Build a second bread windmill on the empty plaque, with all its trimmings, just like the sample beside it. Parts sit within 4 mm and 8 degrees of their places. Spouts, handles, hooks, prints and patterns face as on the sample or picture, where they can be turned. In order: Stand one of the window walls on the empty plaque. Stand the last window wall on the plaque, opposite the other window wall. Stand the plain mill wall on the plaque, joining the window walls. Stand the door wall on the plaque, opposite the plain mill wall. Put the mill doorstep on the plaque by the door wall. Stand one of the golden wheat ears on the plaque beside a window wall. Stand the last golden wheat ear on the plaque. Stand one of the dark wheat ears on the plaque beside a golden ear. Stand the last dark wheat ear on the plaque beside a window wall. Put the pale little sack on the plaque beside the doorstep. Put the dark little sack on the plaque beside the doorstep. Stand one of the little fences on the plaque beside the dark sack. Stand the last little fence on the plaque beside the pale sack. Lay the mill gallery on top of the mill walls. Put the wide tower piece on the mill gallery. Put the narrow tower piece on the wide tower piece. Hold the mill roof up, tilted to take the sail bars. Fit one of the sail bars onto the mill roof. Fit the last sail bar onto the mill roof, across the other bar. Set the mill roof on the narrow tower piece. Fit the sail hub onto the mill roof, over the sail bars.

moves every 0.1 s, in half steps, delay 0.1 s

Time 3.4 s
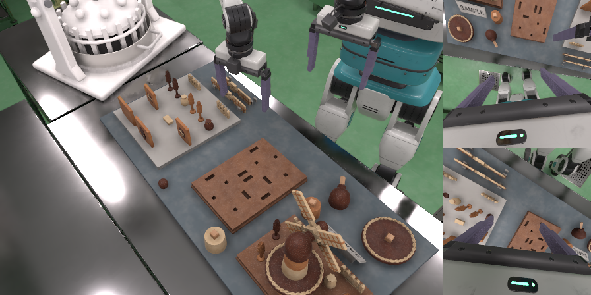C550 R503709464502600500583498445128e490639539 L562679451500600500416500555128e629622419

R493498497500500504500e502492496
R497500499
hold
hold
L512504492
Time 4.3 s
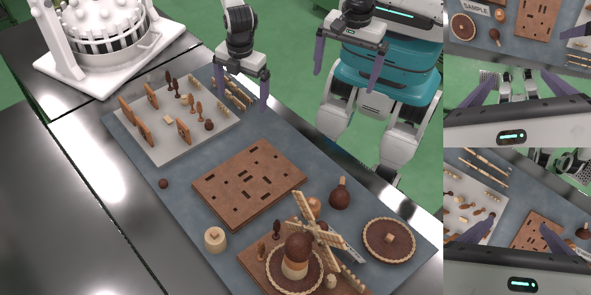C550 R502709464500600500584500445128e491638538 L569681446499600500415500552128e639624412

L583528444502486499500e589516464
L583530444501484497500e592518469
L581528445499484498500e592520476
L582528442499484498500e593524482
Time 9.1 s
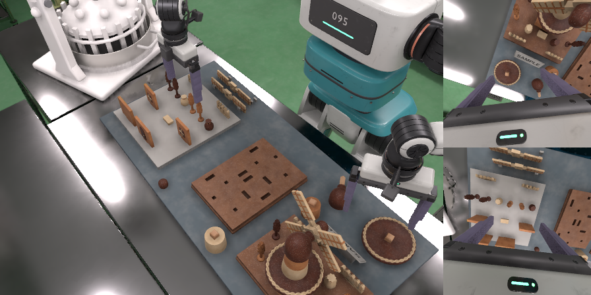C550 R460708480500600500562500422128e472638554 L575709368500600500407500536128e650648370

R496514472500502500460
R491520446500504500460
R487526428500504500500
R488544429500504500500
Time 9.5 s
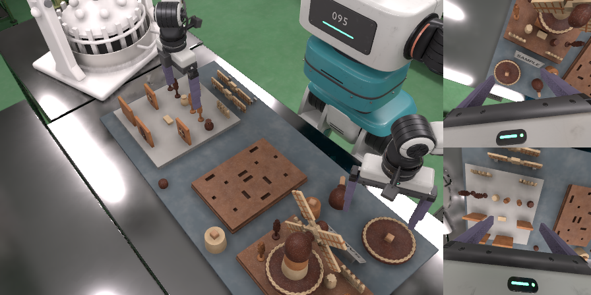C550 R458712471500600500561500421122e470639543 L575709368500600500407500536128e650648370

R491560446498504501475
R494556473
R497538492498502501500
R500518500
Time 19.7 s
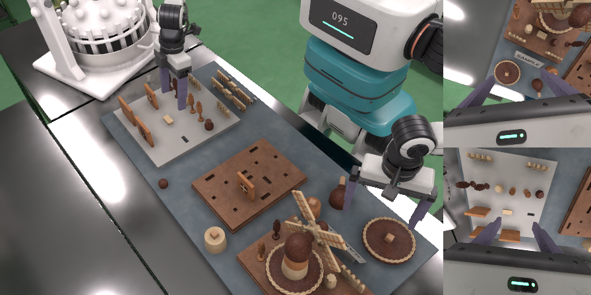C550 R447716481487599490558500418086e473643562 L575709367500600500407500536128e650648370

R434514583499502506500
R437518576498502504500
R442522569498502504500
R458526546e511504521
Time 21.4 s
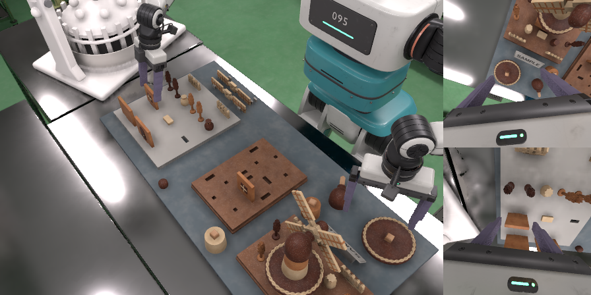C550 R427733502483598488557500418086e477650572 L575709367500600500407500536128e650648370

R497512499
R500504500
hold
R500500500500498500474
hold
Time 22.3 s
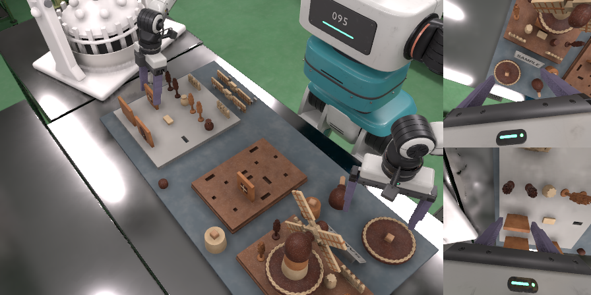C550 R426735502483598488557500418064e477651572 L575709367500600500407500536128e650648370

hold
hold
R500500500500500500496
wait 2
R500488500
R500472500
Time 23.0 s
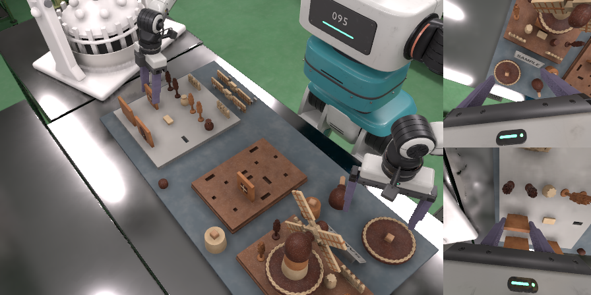C550 R426734502483598488557500418063e477651572 L575709367500600500407500536128e650648370

R500460500
R503454498500502500500
R516450485500512500500
R529454472500522500500
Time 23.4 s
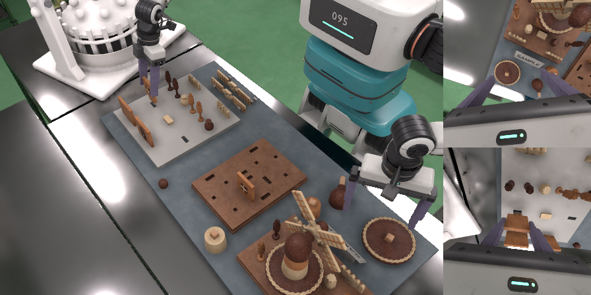C550 R428724501482598488554500416063e477648573 L575709367500600500407500536128e650648370

R535466466500530500500
R533480467500534500500
R534488468500536500500e489482472
R535490470499538498500
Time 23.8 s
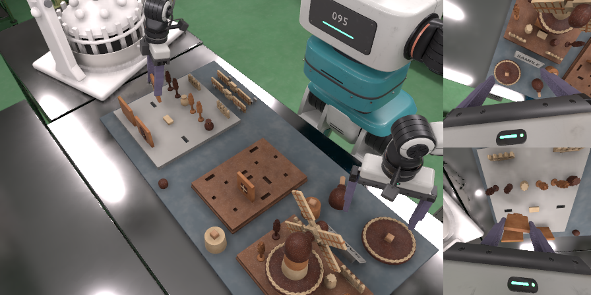C550 R435719493480598494531500405063e475645568 L575709367500600500407500536128e650648370

R534490468499538498500
R536492467501536497500
R536494467502536499500
R537496469500536500500
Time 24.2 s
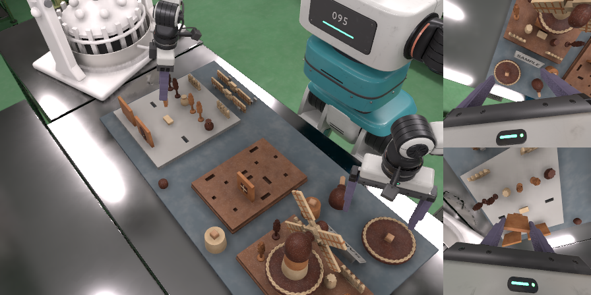C550 R443717486479598500504500400063e472642560 L575709367500600500407500536128e650648370

R537496469500538500500
R537496469499538498500
R537496469499536498500
R536498467500536500500e495484456
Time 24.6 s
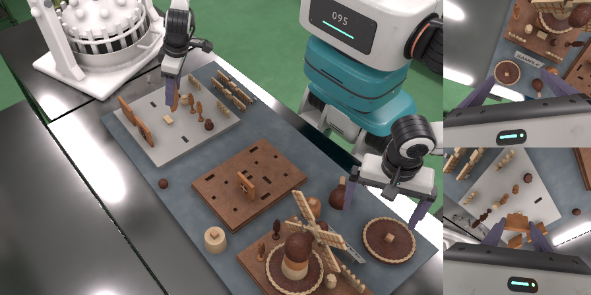C550 R451716480480598505475500403063e470641550 L575709367500600500407500536128e650648370

R536498467500538500500
R536498467500538500500
R537498469500536500500
R537500469499536498500
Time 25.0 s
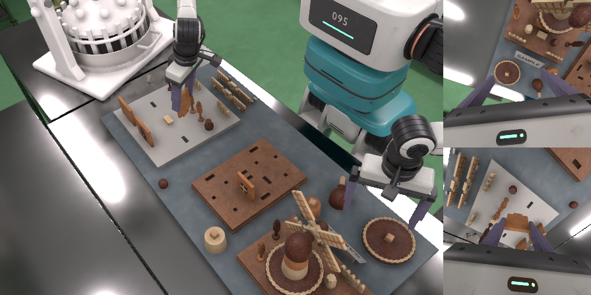C550 R459716472482598511449500414063e470638539 L575709367500600500407500536128e650648370

R536500467499538498500
R536500467500538500500
R539500468500536500500
R539500468498536501500
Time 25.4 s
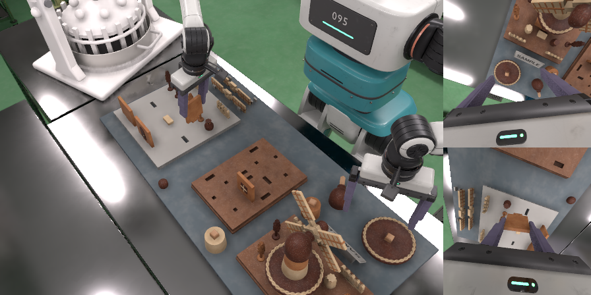C550 R467716465486598516427500432063e470638528 L575709367500600500407500536128e650648370

R539502468500538500500
R536502467500538500500
R538502466500536500500
R538502466500536500500e512494456
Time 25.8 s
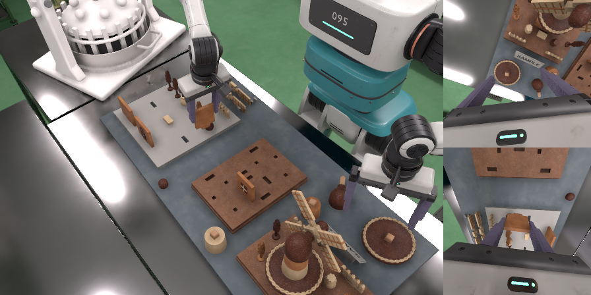C550 R476716458491598519410500455063e472638518 L575709367500600500407500536128e650648370

R539502468500536500500
R538502466497536499500
R538504466497538499500
R538504466500538500500
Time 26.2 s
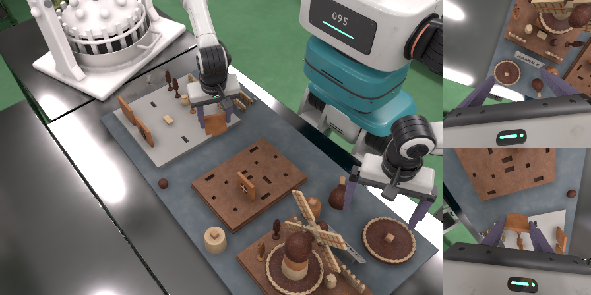C550 R484717450496598520402500483063e475638510 L575709367500600500407500536128e650648370

R538504466500536500500
R538504466500536500500
R538506466500536500500
R538506466500538500500
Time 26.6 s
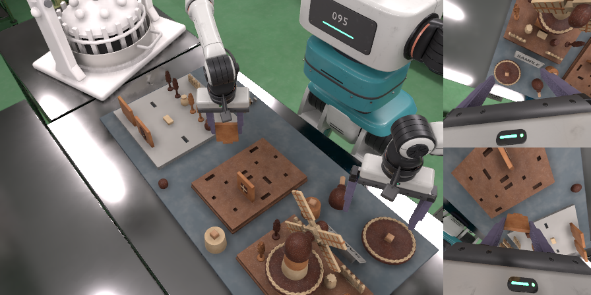C550 R492718443502598521401500511063e478639501 L575709367500600500407500536128e650648370

R538506466500538500500
R538506466500536500500
R539506465497536499500
R538508466497536499500
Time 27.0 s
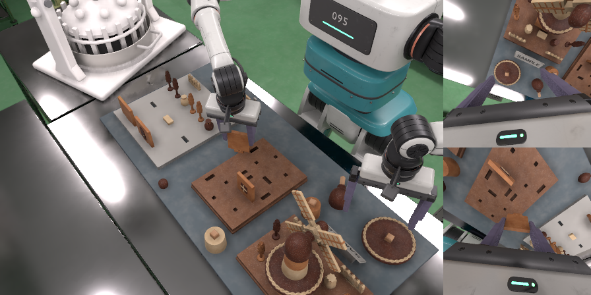C550 R501720435508598519408500539063e481640495 L575709367500600500407500536128e650648370

R538508466500536500500
R537510464500538500500
R537510464500538500500
R538512466500536500500
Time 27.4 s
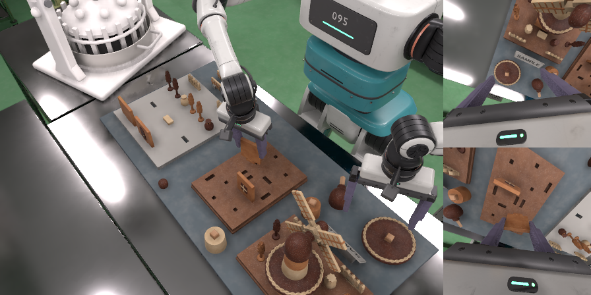C550 R509722427513598516423500563063e485642489 L575709367500600500407500536128e650648370

R538516463500534500500
R539522461500532500500
R533524469500520500500
R521522481497510499500
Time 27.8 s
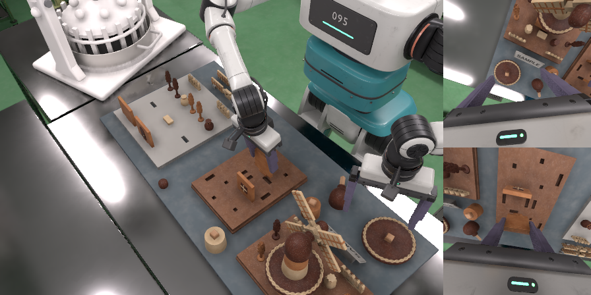C550 R517726420516598514438499579063e490645483 L575709367500600500407500536128e650648370

R507514493
hold
R500500500
hold
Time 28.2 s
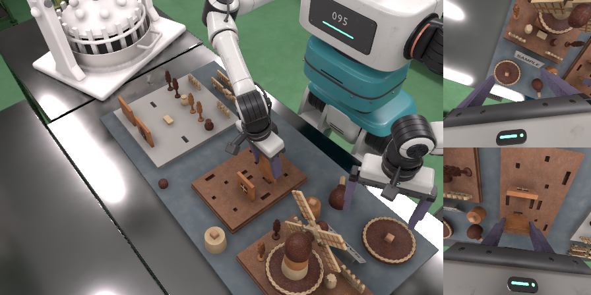C550 R518728419517598512440501580063e490646482 L575709367500600500407500536128e650648370

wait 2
R498504501501500502500
R497510499
R499514498
R500516500
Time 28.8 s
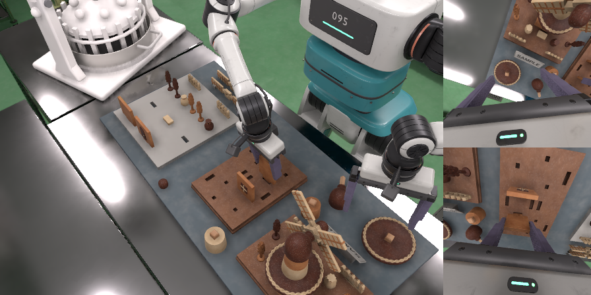C550 R518730419516598513440500580063e491647482 L575709367500600500407500536128e650648370

R500518500
R500518500
R500510500
hold
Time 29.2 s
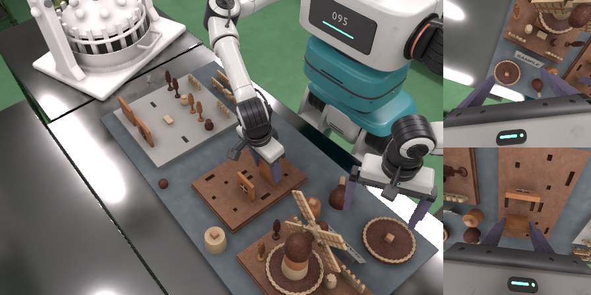C550 R518733419516598513440500580063e491649481 L575709367500600500407500536128e650648370

hold
R500500500
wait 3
R500502500500500500515
hold
hold
R500502500
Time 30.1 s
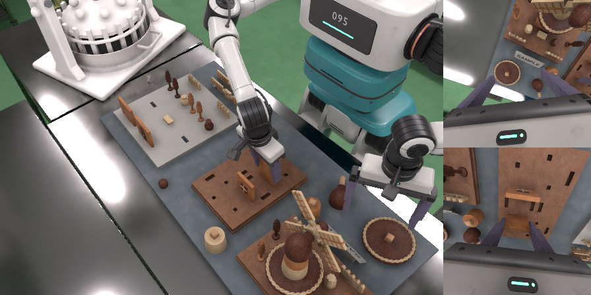C550 R518733419516598513440500580078e491649481 L575709367500600500407500536128e650648370

hold
hold
R496486498
R493468497
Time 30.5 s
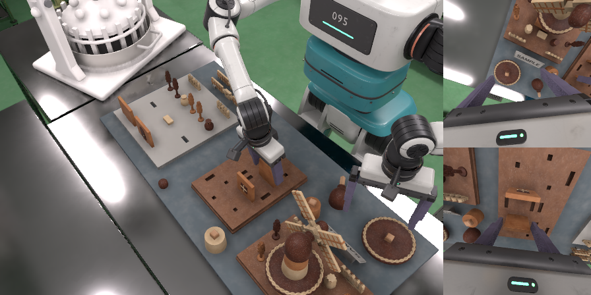C550 R518732419516598513440500580078e491648481 L575709367500600500407500536128e650648370

R488446496
R479430497500502500460
R454434513502512503460
R431450533504522507460
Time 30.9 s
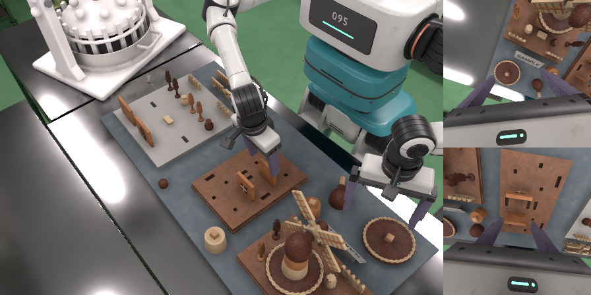C550 R512719419515598512443499582078e489642484 L575709367500600500407500536128e650648370

R419464545507528510500
R417474549507532510460
R420482549507534510500
R418486550507536510500
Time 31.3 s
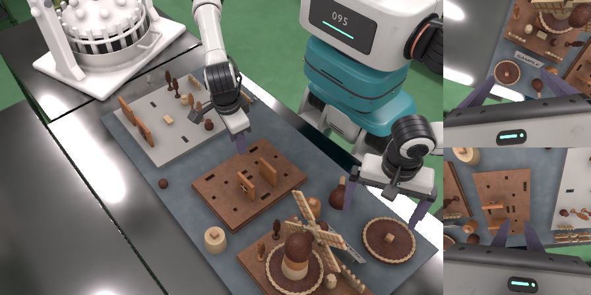C550 R494712429511599513464492593038e482636495 L575709367500600500407500536128e650648370

R418488550506536513500
R418488550506534513500
R418490550505534511500
R418492550503534512500
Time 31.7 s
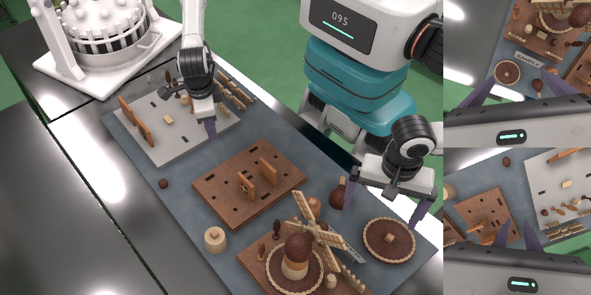C550 R476710441507599514492486599034e477633506 L575709367500600500407500536128e650648370

R418494550503534512500
R419496552503534512500
R419498552503534512500e491490537
R419500552501534513500e491492534
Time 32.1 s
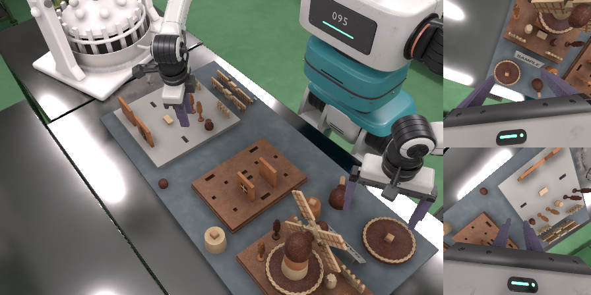C550 R458709452501599515519485597034e474632515 L575709367500600500407500536128e650648370

R418502550500534512500e493498533
R418504550500534512500
R419506552500534512500
R420508554500534512500
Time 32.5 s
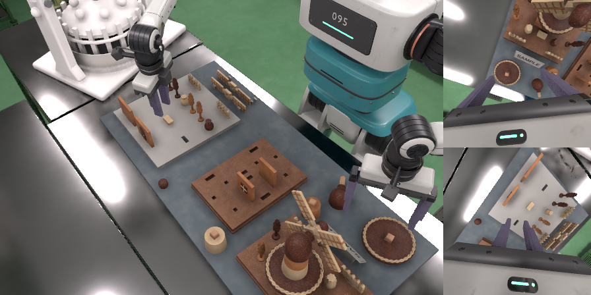C550 R440710464497599515545488588034e473632522 L575709367500600500407500536128e650649370

R419512552499534513500
R419516552500534514500
R422522553500534514500
R425526551499534513500
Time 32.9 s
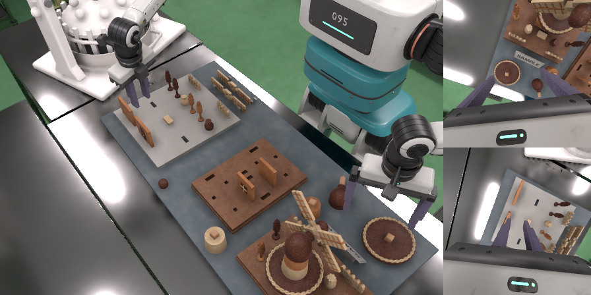C550 R423713476492598516568494573034e471636526 L575709367500600500407500536128e650649370

R431536547498530511500
R442544542498524511500
R461540528498516508500
R480530513
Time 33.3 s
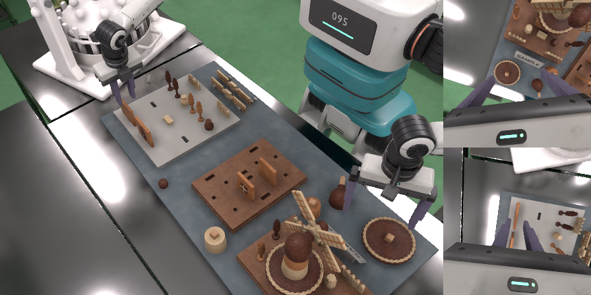C550 R410722485488598517581500559034e470641527 L575709367500600500407500536128e650649370

R493516504
R498504501500500500500
hold
hold
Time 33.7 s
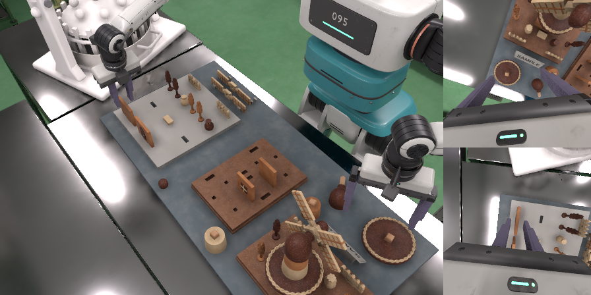C550 R409724485488598517581500559034e469643527 L575709367500600500407500536128e650649370

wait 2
R500508500
R499520503500498500500
R497534507
R495540508
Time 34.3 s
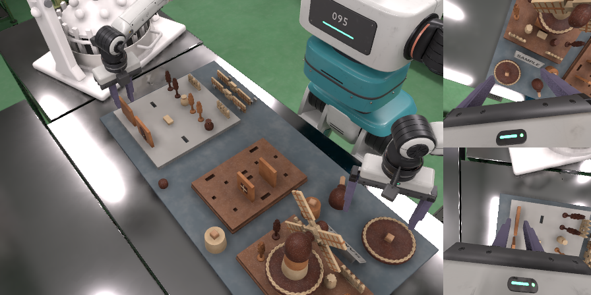C550 R409727486488598517580500559034e469645527 L575709367500600500407500536128e650649370

R494534506
R498524504
R498512501
hold
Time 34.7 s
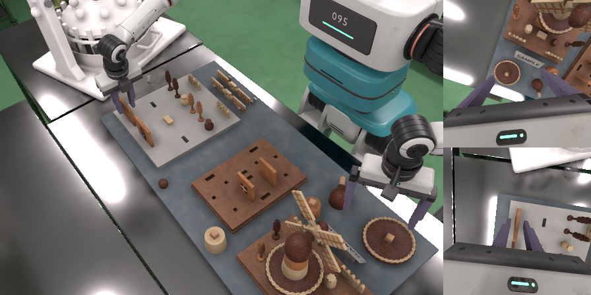C550 R409733487488598517580500559034e469648526 L575709367500600500407500536128e650649370

hold
R500498500500500500473
R500500500
hold
hold
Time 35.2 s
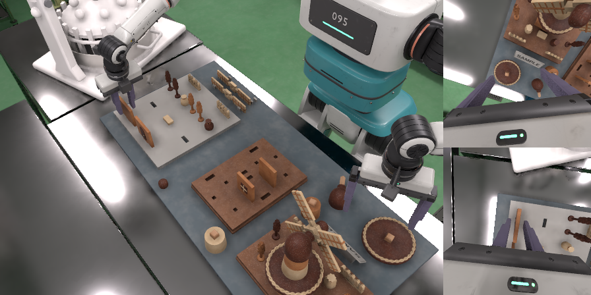C550 R409733487488598517580500559020e469648526 L575709367500600500407500536128e650649370

hold
hold
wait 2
R500488500
R500472500
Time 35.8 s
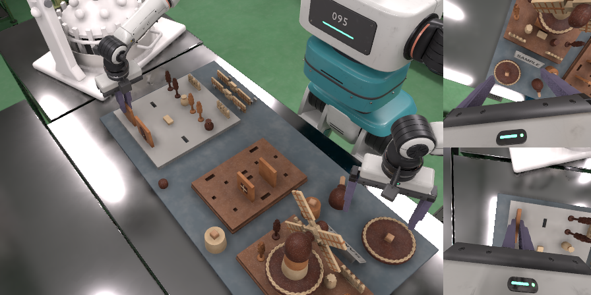C550 R409733487488598517580500559009e469647526 L575709367500600500407500536128e650649370

R500460500
R500454500
R502450499
R507446496500498500500
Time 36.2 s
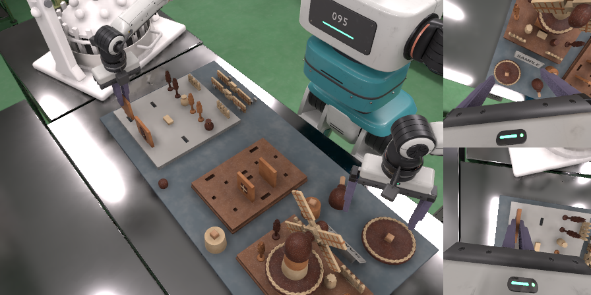C550 R409723487488598517580500559009e469643528 L575709367500600500407500536128e650649370

R523438480500490500500e507458507
R542432466500482500500e510450508
R558438453500474500500
R571450447502470499500
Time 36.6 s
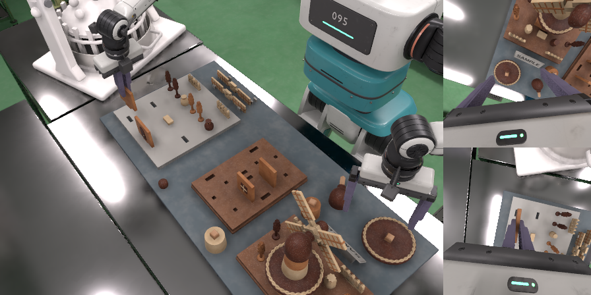C550 R417709480485598515572501569009e471633530 L575709367500600500407500536128e650649370

R576458441502468499500
R577466438499466498500
R579472437499466498500
R580476436500466500500
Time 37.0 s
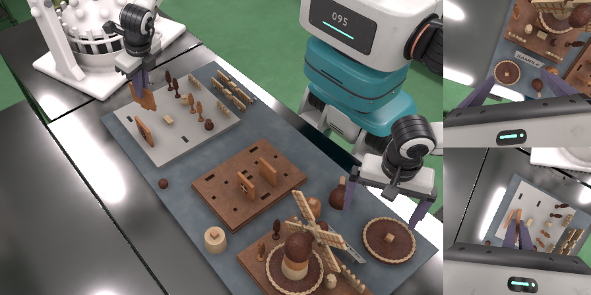C550 R434701467482598511552500585009e473627529 L575709367500600500407500536128e650649370

R582480435500466500500
R582484435501468497500e514478467
R582486435501468497500
R582488435499466498500
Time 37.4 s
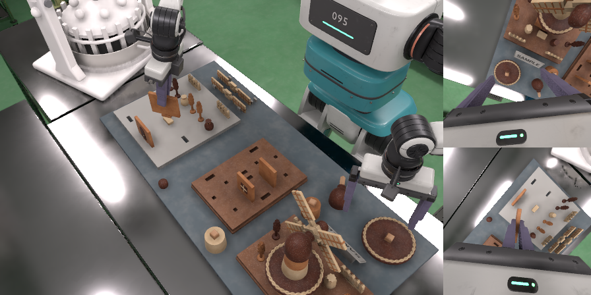C550 R452697452480598506529500596009e476622522 L575709367500600500407500536128e650648370

R584492434499466498500
R584494434500468500500
R584498434500468500500
R584500434499466498500
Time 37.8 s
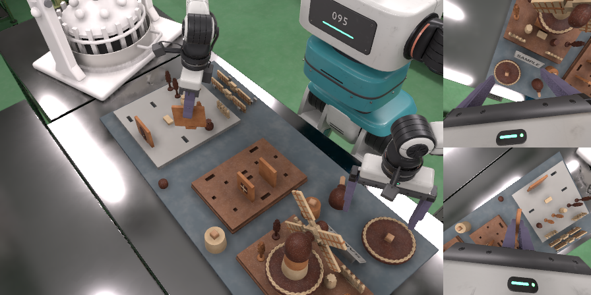C550 R470696438479598501504499600009e480621511 L575709367500600500407500536128e650648370

R583504437499466498500
R583506437500466500500
R584508434500466500500
R584512434499468498500e536504441
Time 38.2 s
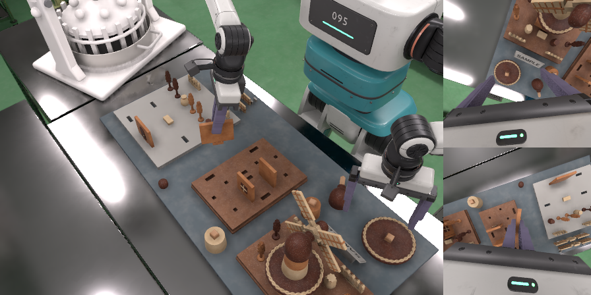C550 R489697423479598496477499597009e486621498 L575709367500600500407500536128e650648370

R583518437497468499500
R581524438497466499500
R581534441499466498500
R574546445500468500500
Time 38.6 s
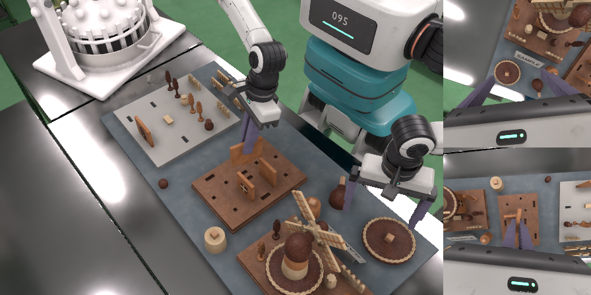C550 R507703409482598491453500588009e495625486 L575709367500600500407500536128e650648370

R560562456498472501500
R544574472497480499500
R520574490499488498500
R501566502
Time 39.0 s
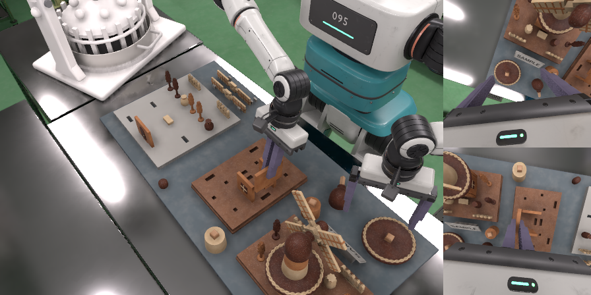C550 R517718403484598488440500580009e499634478 L575709367500600500407500536128e650648370

R495552508
R495536508
R498516504
R498504501
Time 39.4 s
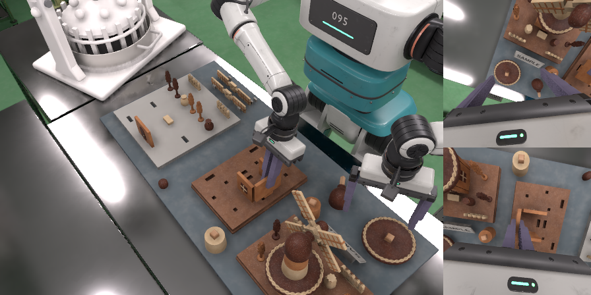C550 R516726404484598488440500580009e498637478 L575709367500600500407500536128e650648370

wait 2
R497502502
R492506503501500502500
R494512502
R498516501
